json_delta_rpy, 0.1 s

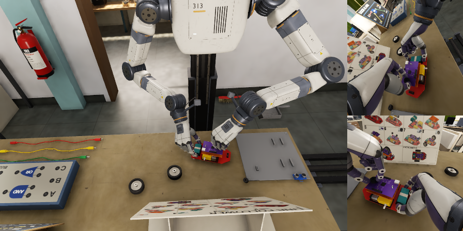R 379 -61 25, 15 51 -84, 96 -26 1, 34, tips 18 12 124, 16 79 125, 6 44 73, -10 40 65, -22 40 58. L 399 31 72, -1 3 -100, -38 93 3, 5, tips 15 -33 124, 15 -61 126, 7 -44 69, -10 -40 61, -21 -40 55. Base. Camera 932 -108 771, -72 -5 -70, -1 100 -7

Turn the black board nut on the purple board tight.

{"right": {"grip": 0.33}, "left": {"grip": 0.00, "thumb": {"thumb_x": 0.4, "thumb_y": 1.8, "thumb_z": 0.0}, "index": {"index_x": 0.4, "index_y": -3.4, "index_z": 0.9}, "middle": {"middle_x": 0.1, "middle_y": 0.0, "middle_z": 0.9}, "ring": {"ring_x": 0.1, "ring_y": -0.3, "ring_z": 1.5}, "little": {"little_x": -0.3, "little_y": 0.0, "little_z": 1.5}}}
